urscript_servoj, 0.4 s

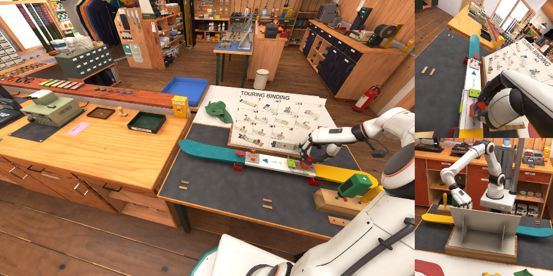R joints 25 24 89 10 92 -137, 593 -112 140, -2 0 -100, 29 96 -1, 18, tips 21 47 177, 34 86 178, 9 86 178, -14 57 90, -30 56 81. Torso joints 472. Base. Camera 18 184 700, 66 25 -70, 36 -93 0
servoj([0.4417, 0.4164, 1.5587, 0.1714, 1.5995, -2.3960])
rq_move(221)
set_thumb([0.021, 0.047, 0.177])
set_index([0.034, 0.086, 0.178])
set_middle([0.009, 0.086, 0.178])
set_ring([-0.014, 0.057, 0.090])
set_little([-0.030, 0.056, 0.081])
set_torso([0.472])
set_base([0.000, 0.000, 0.0000])

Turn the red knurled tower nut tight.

servoj([0.4321, 0.1496, 1.9234, 0.4971, 0.9463, -1.6652])
rq_move(250)
set_thumb([0.023, 0.062, 0.173])
set_index([0.033, 0.080, 0.176])
set_middle([0.008, 0.078, 0.175])
set_ring([-0.014, 0.058, 0.084])
set_little([-0.030, 0.058, 0.076])
set_base([0.000, 0.000, 0.0001])
